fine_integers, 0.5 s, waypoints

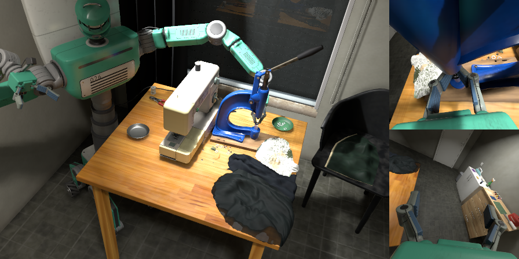R 389 -425 474, 95 6 -32, 17 -94 31, 116. L 686 431 125, 48 -67 -57, -81 -59 0, 10. Base. Camera 1422 -746 1232, -53 54 -66, 68 73 5
38920,-42489,47374,23806,4836,17312,11600,68645,43128,12474,21947,-11158,11435,963,0,0,0

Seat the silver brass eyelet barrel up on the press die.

38927,-42462,47388,23804,4840,17310,11600,68561,43186,12541,21955,-11159,11410,2345,0,18,0
